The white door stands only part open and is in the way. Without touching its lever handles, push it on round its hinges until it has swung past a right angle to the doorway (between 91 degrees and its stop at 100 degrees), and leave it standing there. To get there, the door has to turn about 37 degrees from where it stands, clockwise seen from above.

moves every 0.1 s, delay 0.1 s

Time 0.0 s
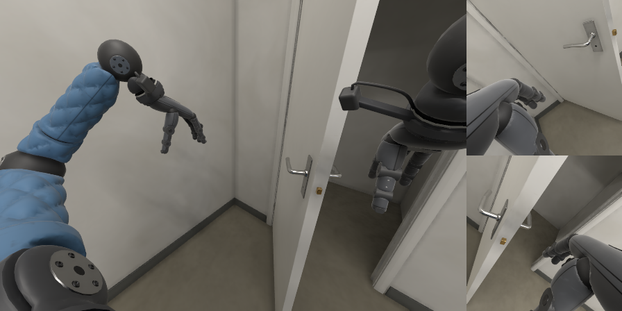C524 R566542309500600500566500575096t517487622i529606624m506607625r482607621e598512230 L465538356500600500434500425096t517513622i529394623m506393625r482393621e393541322

R500499498 L500499498
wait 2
L500498498e497494496
Le496491494
Le495491493
Le495490492
Le494488490
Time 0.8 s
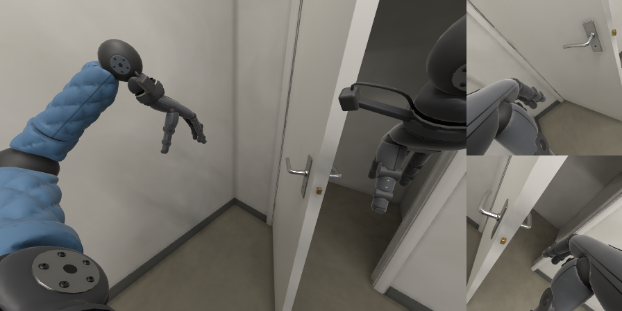C524 R566543309500600500566500575096t517487622i529606624m506607625r482607621e598512230 L465538356500600500434500425096t517513622i529394623m506393625r482393621e391538319

L501502498e495492492
L505510496501502500500e500505501
L511518493501504500500
L516524491501505500500
L518529490501505500500
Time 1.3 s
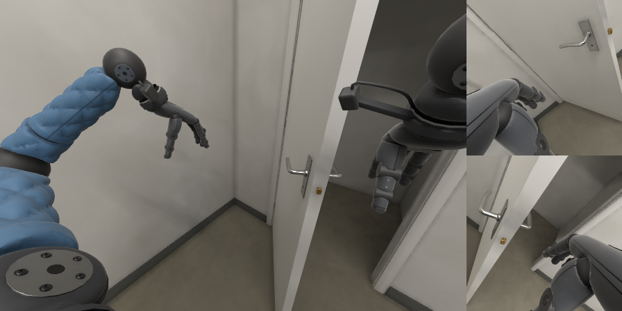C524 R566542309500600500566500575096t517487622i529606624m506607625r482607621e598512230 L468543355500600501431500427096t517513622i529394623m506393625r482393621e390539318

L521534488501506501500
L525538487501507501500
L528540487501507501500
L528540486501507501500
L529539485502507501500
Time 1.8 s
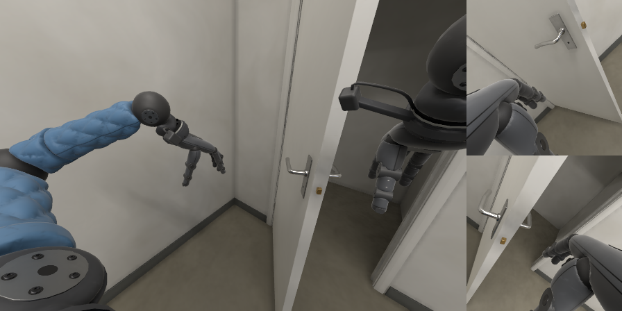C524 R566543309500600500566500575096t517487622i529606624m506607625r482607621e598512230 L482565349498600503422500437096t517513622i529394623m506393625r482393621e391542320

L530538484502507502500
L531537484502508502500
L532537485502508502500
L533536484502507503500
L534535483503507503500
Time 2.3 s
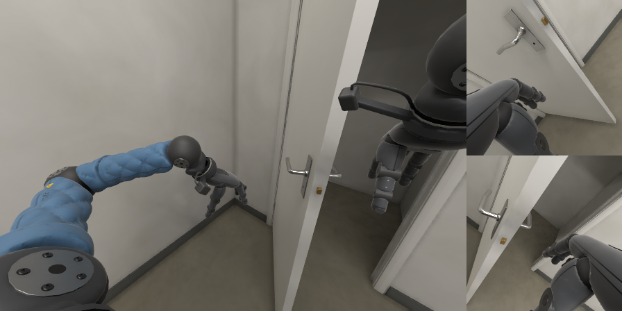C524 R566543309500600500566500575096t517487622i529606624m506607625r482607621e598512230 L497585342495600506415499448096t517513622i529394623m506393625r482393621e403558331

L535534484503507504500
L535533484503507504500
L536532484504507504500
L537531483504508505500
L539530484505508505500
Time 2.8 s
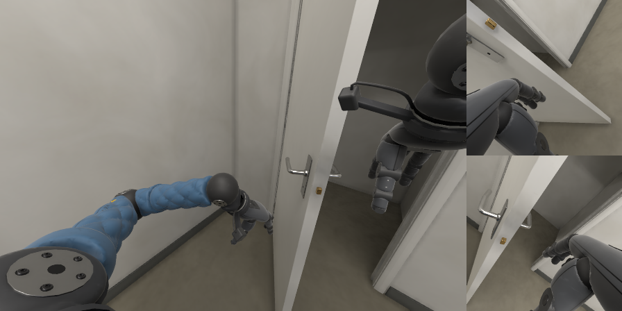C524 R566543309500600500566500575096t517487622i529606624m506607625r482607621e598512230 L516604334489599512409495459096t517513622i529394623m506393625r482393621e428580337

L540530484505507506500e548520498
L541528485505507507500
L542526486506508507500
L544524488508508508500
L545522492509508510500
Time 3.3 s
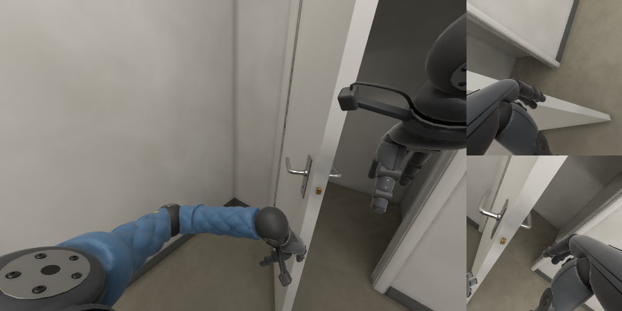C524 R566543309500600500566500575096t517487622i529606624m506607625r482607621e598512230 L538621326479595524405486472096t517513622i529394623m506393625r482393621e455591336

L543517497509508511500
L539512503510507512500
L532506511511506512500
L525501519511505512500
L516496527511503511500
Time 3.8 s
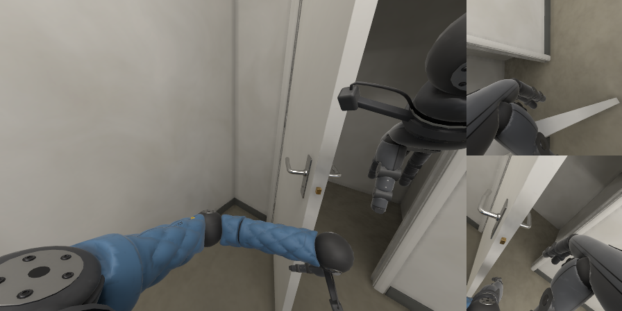C524 R566543309500600500566500575096t517487622i529606624m506607625r482607621e597512230 L560630328463581545407468481096t517513622i529394623m506393625r482393621e483589329

L509494531511503510500
L502493531509502508500
L498492528507501506500
L496493523506501505500
L497494516504501503500
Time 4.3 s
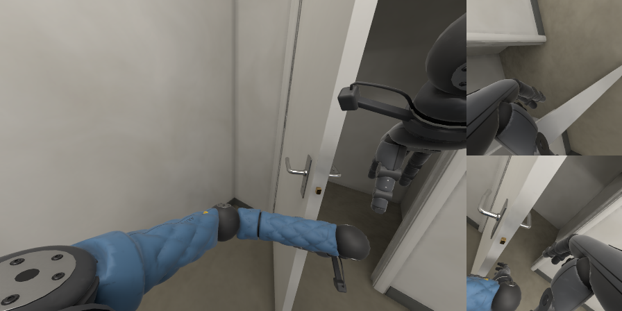C524 R565543309500600500566500575096t517487622i529606624m506607625r482607621e597512230 L564627344451564560413455478096t517513622i529394623m506393625r482393621e492582328

L498497508
L498498502501500500500
hold
hold
hold
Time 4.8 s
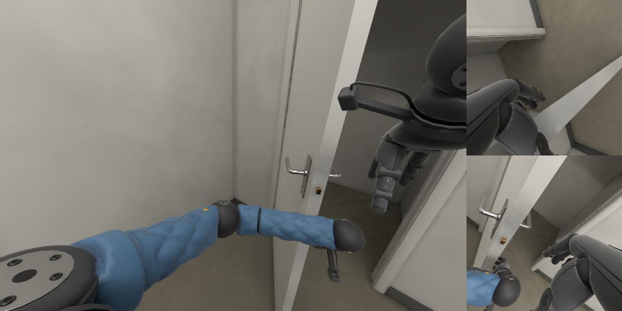C524 R566543309500600500566500575096t517487622i529606624m506607625r482607621e597512230 L563626349450560562415454476096t517513622i529394623m506393625r482393621e492581328

L500499499
L497499499
L492498500
L487498502e491498507
L485499502
L483499502500502501500
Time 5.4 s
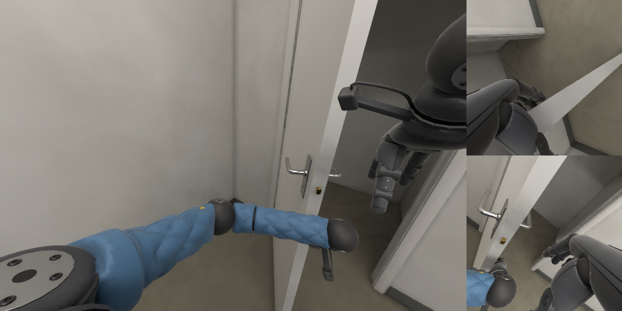C524 R565543309500600500566500575096t517487622i529606624m506607625r482607621e597512230 L560626350450560563415454476096t517513622i529394623m506393624r482393621e489581330

L477499504501502501500
L470499506501503501500
L465499507501503502500i500502501m500503501
L463499508501503502500
L463499509501504502500i500503501
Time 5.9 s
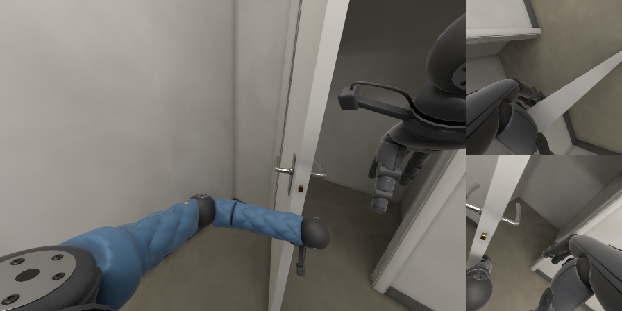C524 R565542309500600500566500575096t517487622i529606624m506607625r482607621e597512230 L545626353453558566414453481096t517513622i529393623m506392624r482393621e475581336

L464498510501504502500m500502500
L464498510502504501500i500499500
L464498511502504501500i500499500m500500499e463492507
L464499511501504501500m500499500e463490505
L465499512501504501500
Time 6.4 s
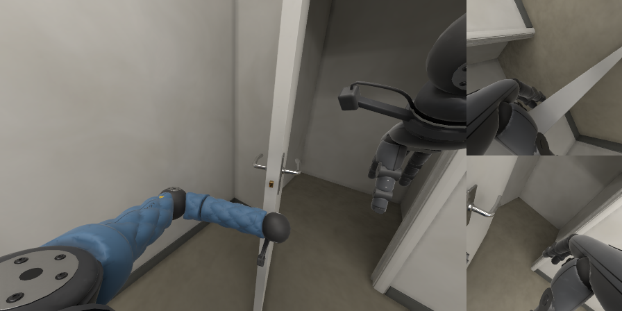C524 R566542309500600500566500575096t517487622i529606624m506607625r482607621e598512230 L526625359458556572414451487096t517513622i529394623m506393624r482393621e454579341

L465499513502504502500
L465499514502504502500
L465498515501504501500
L466498515501504501500
L467498516502504501500
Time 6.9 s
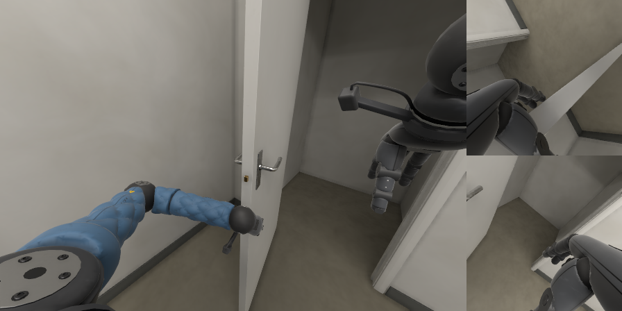C524 R566543309500600500566500575096t517487622i529606624m506607625r482607621e598512230 L507625367463553576414450493096t517513622i529394623m506392624r482393621e432574341

L467498517502504501500m500501500
L467498518502504501500
L467498518502504501500
L468498518502504501500
L470498518502503501500
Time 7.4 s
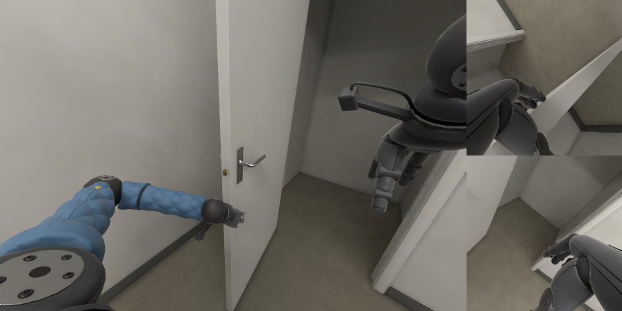C524 R566543309500600500566500575096t517487622i529606624m506607625r482607621e598512230 L489625377469550581414449499096t517513622i529394623m506392624r482393621e412566335

L472499517501503501500
L474499517501503501500
L476498516502503501500
L478498515502503501500
L480498515501503500500
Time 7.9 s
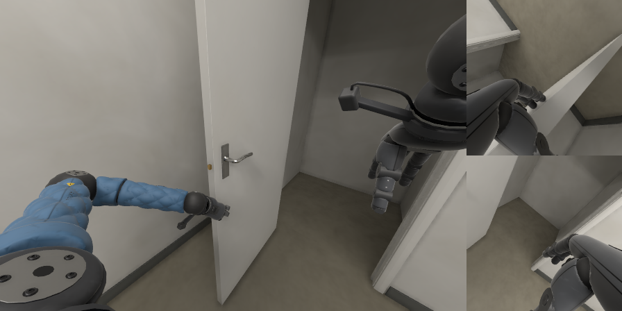C524 R566543309500600500566500575096t517487622i529606624m506607625r482607621e598512230 L474625387473547584415447502096t517513622i529394623m506393624r482393621e401558329

L482498514501503500500
L483498512501502501500
L484499511501502501500
L486499511501502500500
L488498510
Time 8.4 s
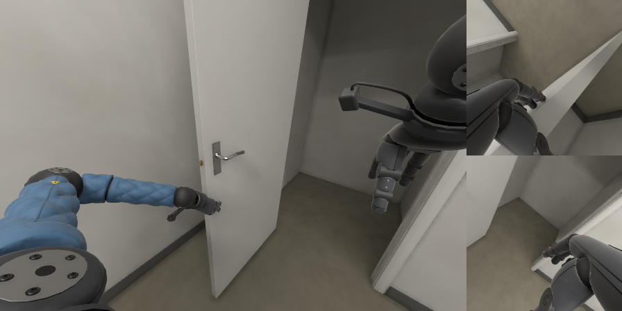C524 R566543309500600500566500575096t517487622i529606624m506607625r482607621e598512230 L465625395477546586416446506096t517513622i529394623m506393624r482393621e396554325

L489498508501501500500
L491498506
L493498505501501501500
L494498504
L496498503500501500500
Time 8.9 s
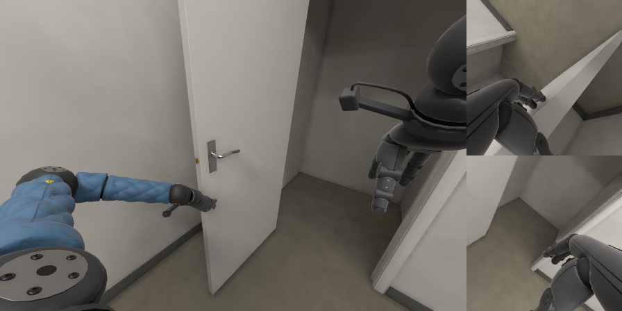C524 R566543309500600500566500575096t517487622i529606624m506607625r482607621e598512230 L460625400478544587416446507096t517513622i529394623m506393624r482393621e394553324

L497498502
hold
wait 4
L500497498
L500497497
L500497498
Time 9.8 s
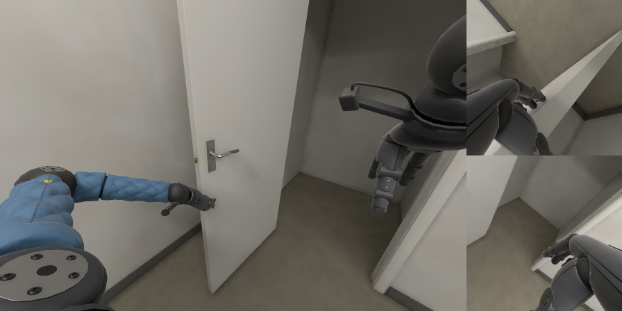C524 R566543309500600500566500575096t517487622i529606624m506607625r482607621e598512230 L459625401479545587416446508096t517513622i529394623m506393624r482393621e394552323

hold
hold
L501501489498500502500
L502505478496500505500
L504508468494500507500
L507509461493500508500
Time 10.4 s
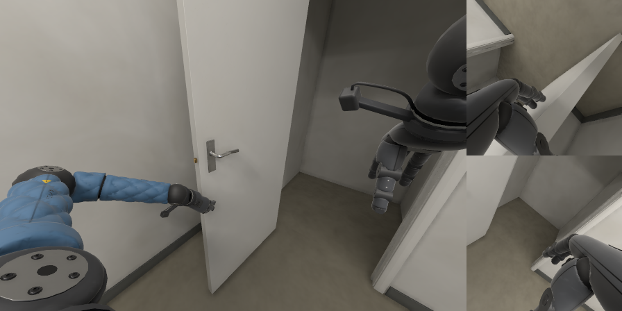C524 R566543309500600500566500575096t517487622i529606624m506607625r482607621e598512230 L459626396478546586418443509096t517513622i529394623m506393624r482393621e394552323

L509509458492500508500
L510508458492500507500
L510506461494500507500
L509504466495500506500
L508503473496500504500
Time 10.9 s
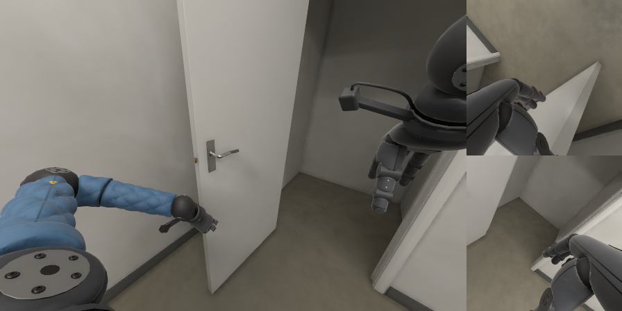C524 R566543309500600500566500575096t517487622i529606624m506607625r482607621e598512230 L464632374471554579427434518096t517513622i529394623m506393624r482393621e395554325

L506501481497500503500
L503500490
hold
hold
hold
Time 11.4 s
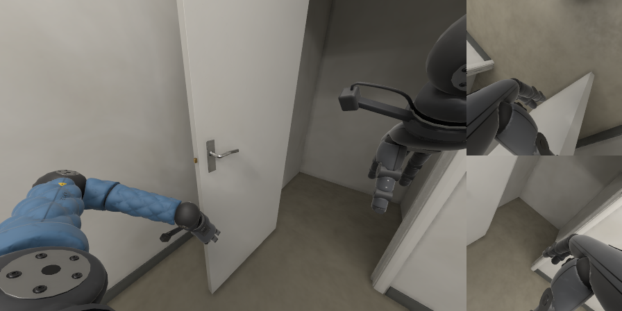C524 R566543309500600500566500575096t517487622i529606624m506607625r482607621e598512230 L466633366468556577430431521096t517513622i529394623m506393624r482393621e397556326

hold
hold
hold
hold
hold
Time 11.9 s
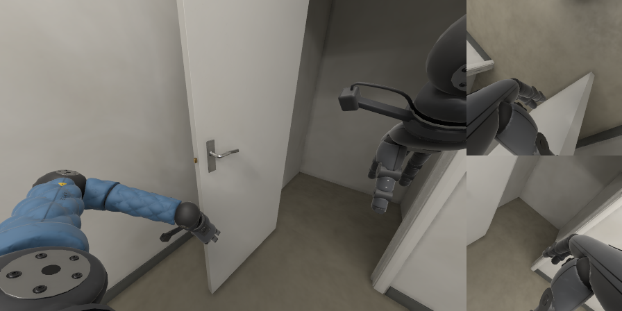C524 R566543309500600500566500575096t517487622i529606624m506607625r482607621e598512230 L466633366468556577430432521096t517513622i529394623m506393624r482393621e397556326

hold
hold
hold
hold
hold
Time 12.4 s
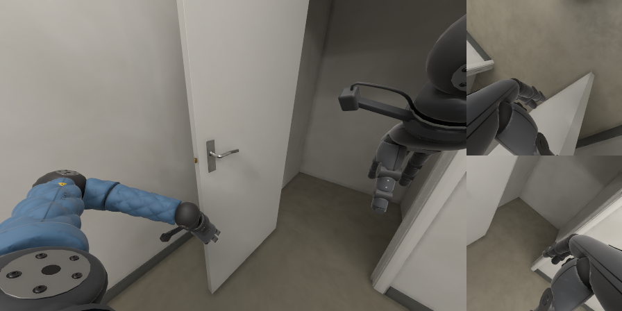C524 R566543309500600500566500575096t517487622i529606624m506607625r482607621e598512230 L466633366468556577430432521096t517513622i529394623m506393624r482393621e397556326

done
